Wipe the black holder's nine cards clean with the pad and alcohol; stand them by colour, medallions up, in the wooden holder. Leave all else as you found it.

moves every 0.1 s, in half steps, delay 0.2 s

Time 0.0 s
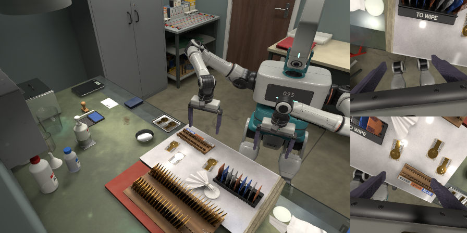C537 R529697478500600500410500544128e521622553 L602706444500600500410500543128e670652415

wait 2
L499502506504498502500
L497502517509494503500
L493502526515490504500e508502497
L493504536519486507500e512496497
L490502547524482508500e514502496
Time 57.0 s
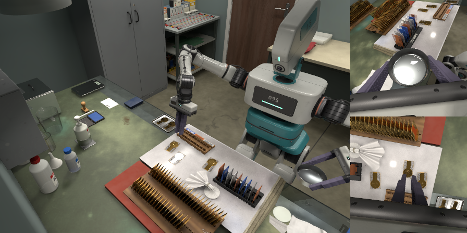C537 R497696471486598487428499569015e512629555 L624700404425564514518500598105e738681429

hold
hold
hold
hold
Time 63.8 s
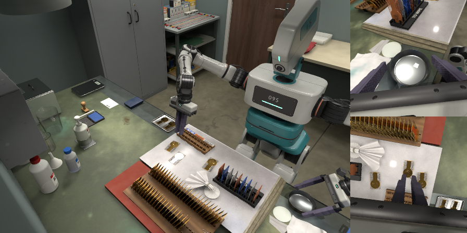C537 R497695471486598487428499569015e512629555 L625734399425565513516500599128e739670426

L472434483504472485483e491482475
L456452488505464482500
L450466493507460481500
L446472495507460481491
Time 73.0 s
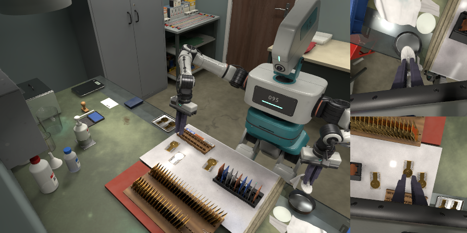C537 R497696471486598487428499569015e512629555 L631713406500600500404500529010e703657389

R552512456 L492556481e500508500
R566514447 L490566478
R571516441 L493558483
R573516440498500501500e514478431 L496546491
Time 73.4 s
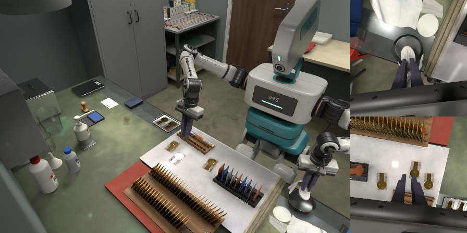C537 R506697464486598487428498569015e512627549 L629723403500600500404500529010e703658389

R571516441e517478428 L497536495
R571516441e519484427 L498530497
R570516439e521488424 L499522498
R571516441e526492423 L502516499
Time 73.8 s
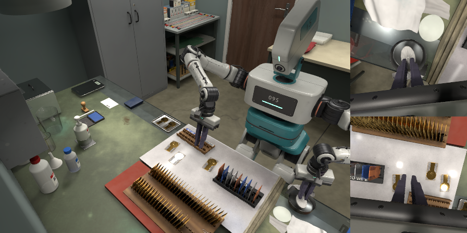C537 R522701451485598487428498569015e515622534 L628733401500600500404500529010e702661389

R571514441498500501500 L500508500
R568516443 L500504500
R554512452
R540510466
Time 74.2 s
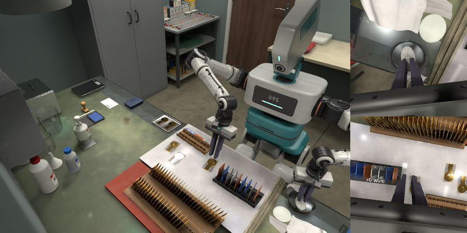C537 R537704438484598487428497569015e521620516 L628735401500600500404500529010e702662389

R521504484
R506500494
R499500498
hold
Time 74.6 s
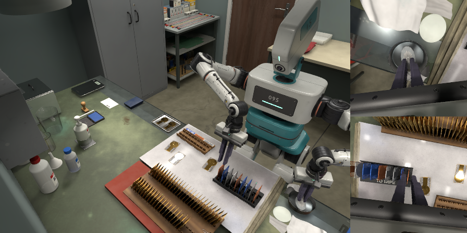C537 R545706432484598487428497569015e525621506 L628735401500600500404500529010e702662389

hold
R500510500 L500482500
R500522500e501502494 L500460500
R500536500e500506493 L500448500
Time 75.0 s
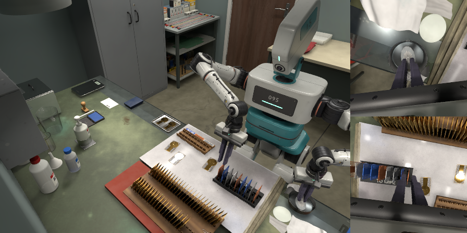C537 R545706432484598487428498569015e525621506 L628735401500600500404500529010e702662389

R498542501 L500450500
R498540504 L500470500
R496528505 L500490500
R497514502
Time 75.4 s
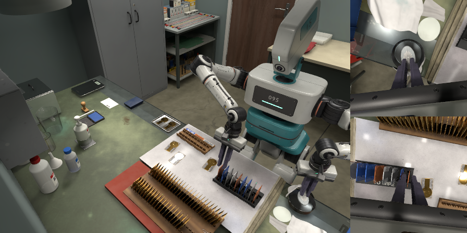C537 R544714432484598487428498569015e525623505 L628725401500600500404500529010e703659389

R498504501
hold
R500500500500500500485
hold
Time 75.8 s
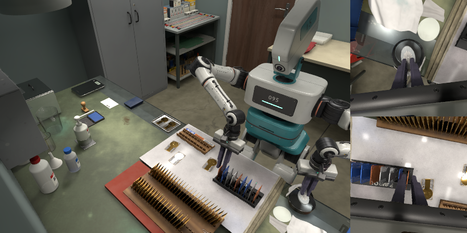C537 R544717432484598487428498569015e524625504 L628724401500600500404500529010e702659389

hold
hold
hold
hold
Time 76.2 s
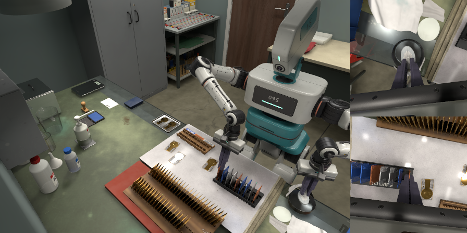C537 R544717432484598487428498569001e524625504 L628724401500600500404500529010e702659389

R500486500 L494486499503500508500
R500466500 L486466500507504514500
R501438497 L477442501512508526500
R499416498499500498500e507468524 L468424502516510535500
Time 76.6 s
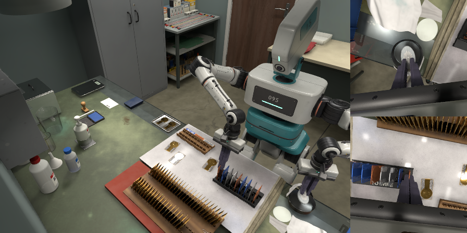C537 R544715432484598487428498569001e524624505 L627722401496600502404496529010e704659389

R500400500495498496500e506464534 L462412501518512541500
R498392501493496493500e498470544 L455412501519514543500
R492392503486490483500e479488562 L440428499521514546500
R488398508481484474500e464504576 L421446497522514548500
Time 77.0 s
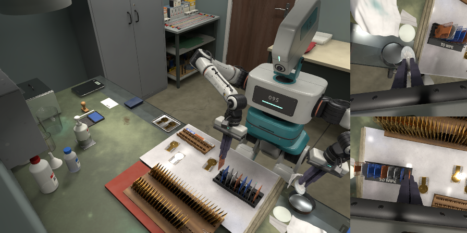C537 R544696432486598484427501568001e525618510 L620705401470594515412467535010e712658394

R487418509479486476500e468514567 L406464495522516551500
R492440506483488482500e478514546 L397476494522516551500
R498468501492494491500 L396480492523514552500
R500490500498498497500 L398480491523514552500
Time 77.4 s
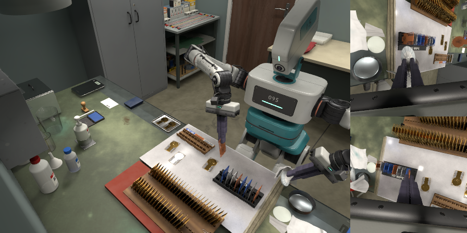C537 R542675434505595470423523559001e519618525 L602694401442574535435433536010e713658395

L402480490522514551500
L410482490520512544500
L433486494516510535500
L457490497509506525500
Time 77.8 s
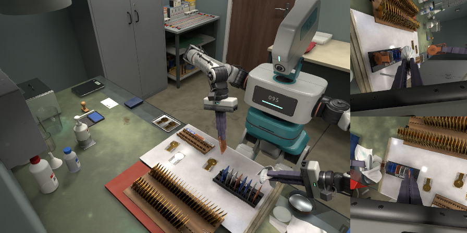C537 R541673434508594468422526557001e518619528 L580689398425541552470409527010e703663389

L481496501
L494498502
L501500502500500500500
hold
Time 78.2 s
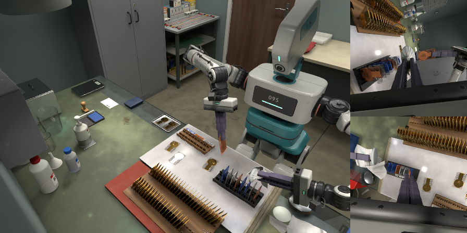C537 R541673434508594468422526557001e518619528 L572688397422526557485404523010e695669386

hold
hold
hold
hold
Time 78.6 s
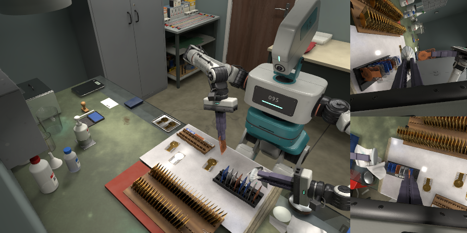C537 R541673434508594468422526557001e518619528 L572688397422526557485404522010e695670386

hold
L498500504
L489498519e496514501
L476498540e487520499
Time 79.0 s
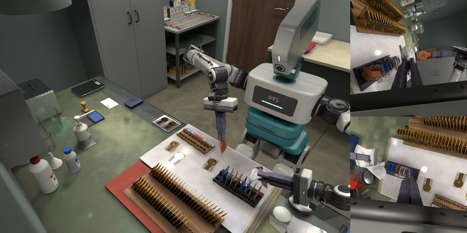C537 R541673434508594468422526557001e518619528 L572688398422526557485404523010e695670386

L463498560e479524497
L454496579e472516494
L449494586
L451494585
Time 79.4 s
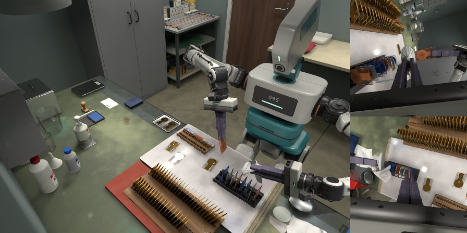C537 R541673434508594468422526557001e518619528 L566687408422526557484404523010e692673386

L453500574
L457502558
L468504538
L477506520
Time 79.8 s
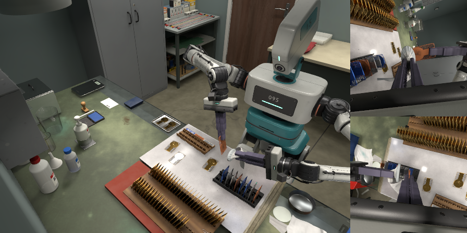C537 R541673434508594468422526557001e518619528 L555687425422526557485404523010e684674384

L479506504
L480504499e479496497
L502504521
L520502537500500500500
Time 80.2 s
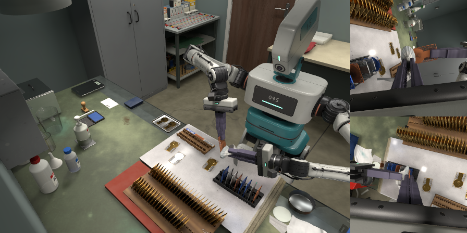C537 R541673434507595468422525557001e518619528 L549688429422526557485404522010e677675383

L510500519
L487502487
L471502467
L472502468
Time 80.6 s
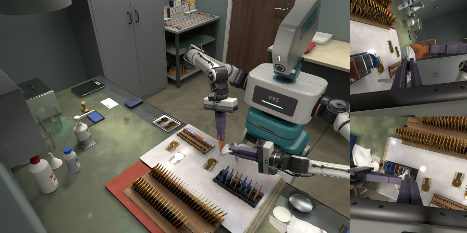C537 R541673434506595469422524558001e518619527 L551688432422525557485404522010e678674383

L494502494
L515502523
L527500540
L524502539e516484499
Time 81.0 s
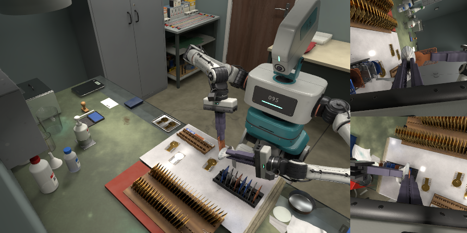C537 R541673434506595469422524558001e518619527 L548688428422525557485404522010e675676383

L503502512
L483502482
L472502466
L472502468
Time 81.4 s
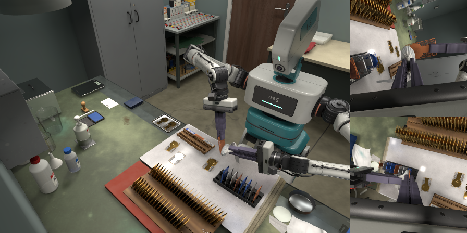C537 R541673434506595469422524558001e518619527 L551688432422525557485404522010e678673383

L491500494
L514502524
L528502542
L527502540
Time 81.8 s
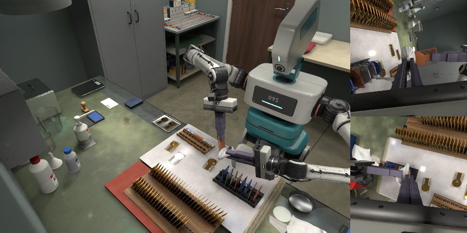C537 R541673434506595469422524558001e518618527 L548688428422525557485404522010e675675383

L505502511
L486502483
L496498469
L522492468e523492502
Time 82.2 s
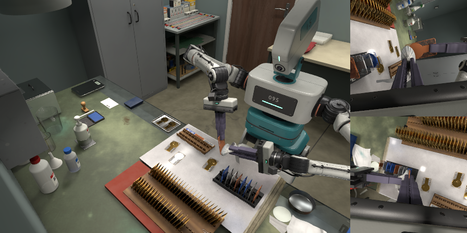C537 R541673434506595469422524558001e518619527 L551688432422525557485404522010e678674383

L543492452
L551494435
L551500425
L546504421
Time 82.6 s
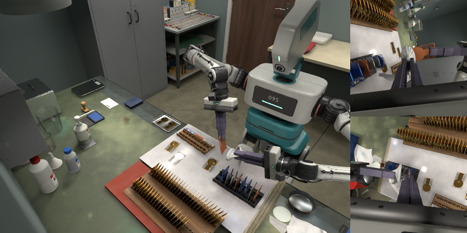C537 R541673434508594468422526557001e518619527 L556687423422526557485404522010e683674384

L545504420
L545504422e526492507
L536504438
L525502457
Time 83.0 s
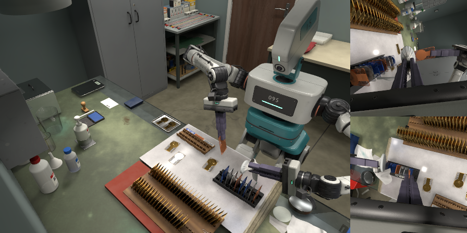C537 R541673434508594468422526557001e518619528 L567687406422526557485404522010e691675386

L512502478
hold
R500500500
hold
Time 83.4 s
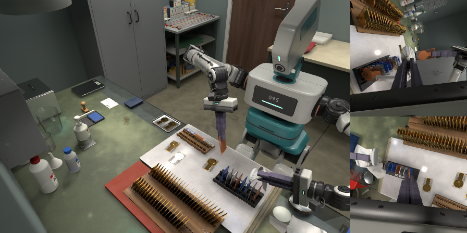C537 R541673434508594468422526557001e518619528 L572688397422526557485404522010e694674387

hold
hold
R503522498506504506500
R507550496513510513500
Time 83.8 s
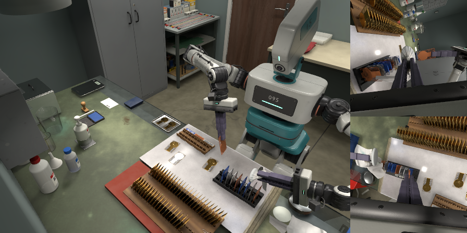C537 R541673434508594468422526557001e518619528 L572688398422526557485404522010e694674387

R512578492519514521500 L502500499
R513596491522516526500e540486426
R510604493517512522500e533498430
R505602497510508515500e517516446
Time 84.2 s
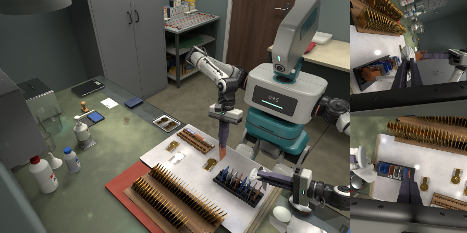C537 R543686433494598479425510565001e521618520 L572688398422526557485404522010e694674387

R503594501504504507500e503524462
R501580502504500502500e498526472
R500560500
R500542500
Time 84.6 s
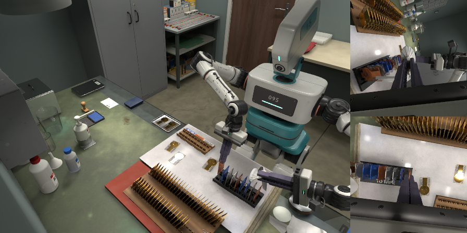C537 R544708432484598487428497570001e526620507 L572688398422526557485404522010e694674387

R500526500
R500518500
R500510500
hold
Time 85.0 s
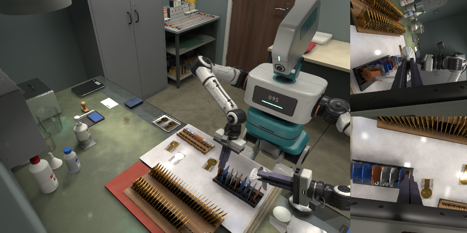C537 R544716432484598488428497569001e525624504 L572688398422526557485404522010e694674387

hold
R502498499500500500512
hold
hold
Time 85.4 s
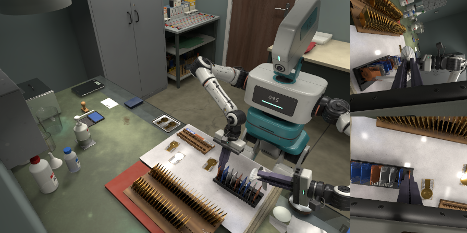C537 R544717432483598488428497569001e524625504 L572688398422526557485404522010e694674387

hold
hold
hold
R498498501
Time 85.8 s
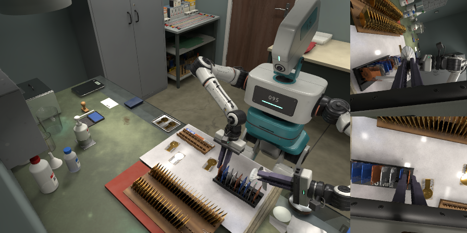C537 R544717432483598488428496569013e525624503 L572688398422526557485404522010e694674387

R500482500
R502464499
R506448494
R511446488e517474503
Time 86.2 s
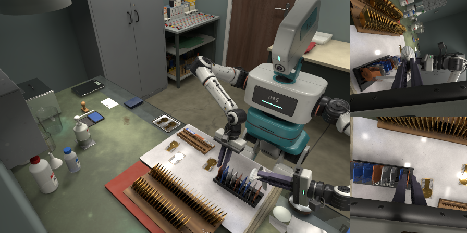C537 R544714432484598487428497569013e525624504 L572688398422526557485404522010e694674387

R518468483500500500500
R521496481499500498500
R514506488
hold
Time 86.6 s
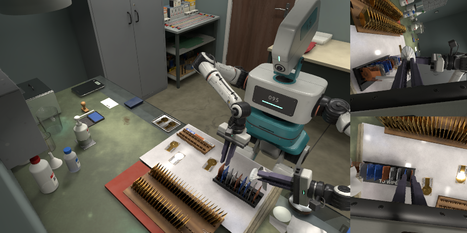C537 R547706429484598487428497569013e528620504 L572688398422526557485404522010e694674387

R502500499
hold
hold
hold
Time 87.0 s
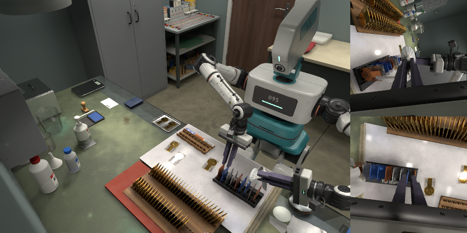C537 R549706428484598487428498569013e528620502 L572688398422526557485404522010e694674387

R502508499
R501516497
R501528497
R500534500
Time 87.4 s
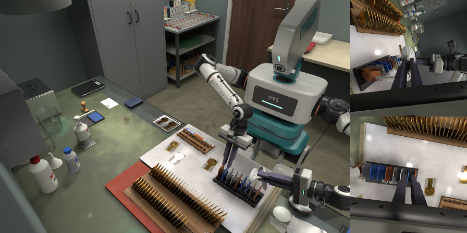C537 R549707428484598487428498569013e528621502 L572688398422526557485404522010e694674387

R498530504
R496522505
hold
R498502501
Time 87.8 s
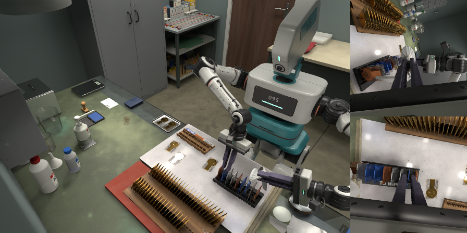C537 R548714428484598487428498569013e528623500 L572688398422526557485404522010e694674387

hold
R500500500498500501487
hold
hold
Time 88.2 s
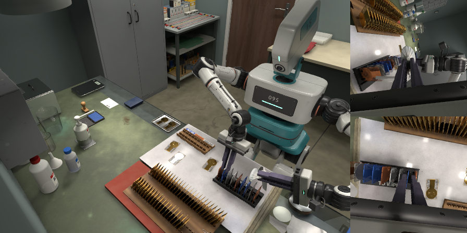C537 R548715428484598487428498569013e527624501 L572688398422526557485404522010e694674387

hold
hold
hold
hold
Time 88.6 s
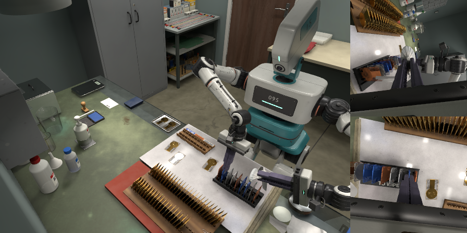C537 R548715428484598486428498569001e527624501 L572688398422526557485404522010e694674387

hold
R500488500
R502474499
R501454497
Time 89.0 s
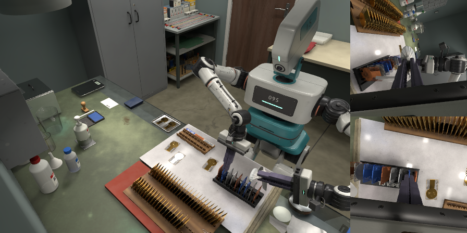C537 R548715428484598486428498569001e527624501 L572688398422526557485404522010e694674387

R500436500e508472516
R500420500499500498500e510466522
R498414501498500497500e505472526
R489420509494496492500e489482541
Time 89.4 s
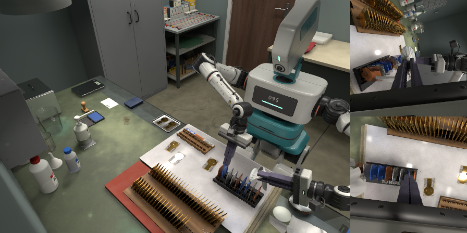C537 R548703428484598486428498569001e528620503 L572688398422526557485404522010e694674387

R479430519489492488500 L498500501
R466442532485488481500 L489498512
R459454539482486476500 L480500520
R461466535482488481500 L476500525
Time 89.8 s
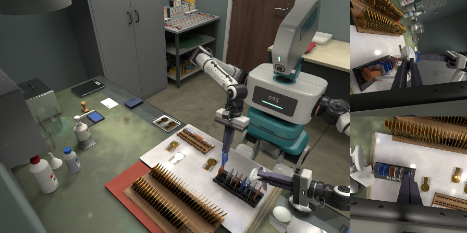C537 R545686431492598479425508566001e526616513 L571688398422526557485404522010e694674387

R473476528488490486500 L478500524
R487486513494496492500 L487500513
hold
R500500500500500500500
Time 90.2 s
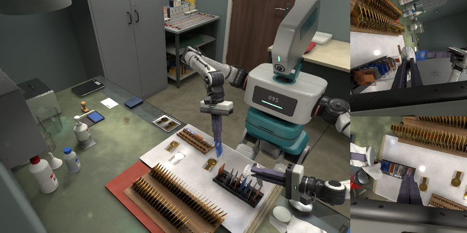C537 R538679438508595468422525558001e515622531 L567688403422526557485404522010e691675386

hold
hold
hold
hold
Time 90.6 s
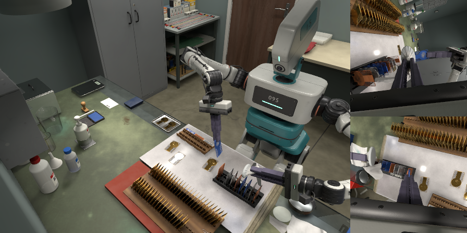C537 R537679438508594468422526557001e515623532 L567688403422526557485404522010e691675386

hold
hold
hold
L489500519
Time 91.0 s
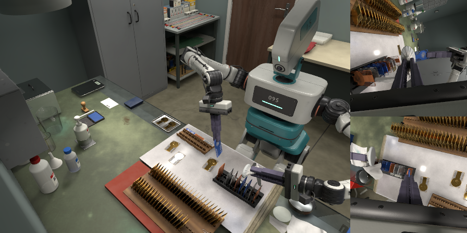C537 R537679438508594468422526558001e515623532 L567688403422526557485404522010e691675386

L476498540e488496496
L463498563e478492493
L454498579
L451498585
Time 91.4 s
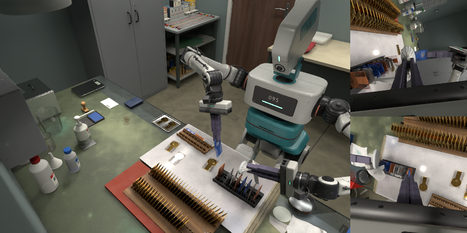C537 R538679438508594468422526558001e515623532 L563688409422526557485404522010e690675385

R500500500 L453498584
L455500573
L457504558
L467506537
